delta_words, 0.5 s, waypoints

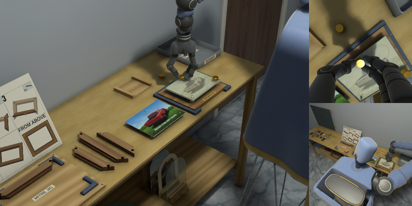R 129 1183 1969, 0 100 0, 99 0 16, 14, tips 0 -22 176, 15 14 178, -15 14 178. Base. Camera 1253, 0 56 83, 100 0 0

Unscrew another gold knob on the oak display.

R left 1 up 1 away 1 ccw 56 close 13t500512495i500489496m500489496 B500500500
